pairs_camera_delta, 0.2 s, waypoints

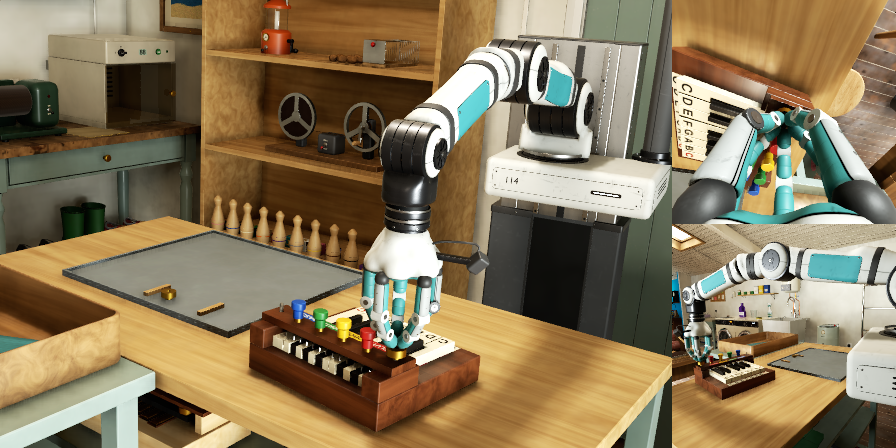R 83 148 1110, -6 96 26, -97 1 -26, 9, tips 0 -13 147, 12 -4 147, 8 10 147, -7 10 147, -12 -4 147. Base. Camera 1358, 5 -96 -26

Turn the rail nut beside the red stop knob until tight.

position x=+0 y=+0 z=+0 rotation rx=+1.4 ry=-24.6 rz=-6.8 grip=-2 thumb thumb_x=+0 thumb_y=+0 thumb_z=-1 index index_x=-1 index_y=+0 index_z=+0 middle middle_x=+0 middle_y=-1 middle_z=+0 ring ring_x=+0 ring_y=+0 ring_z=+0 little little_x=+0 little_y=+0 little_z=+0
